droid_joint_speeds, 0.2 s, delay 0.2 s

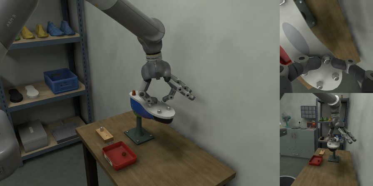R joints -6 34 -7 91 -16 55 20, 691 -20 225, 14 -9 -99, 82 -55 16, 19, tips 0 -22 157, 30 124 157, 0 20 160, -30 123 159. Torso joints 747. Camera 128 -649 644, 54 73 -41, 81 -59 0

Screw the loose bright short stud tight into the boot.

[0.00, 0.00, -0.01, 0.00, 0.00, 0.00, 0.01, 0.95, 0.000, 0.012, 0.002, 0.000, 0.000, 0.000, 0.000, -0.018, -0.002, 0.000, 0.000, 0.000, 0.000]
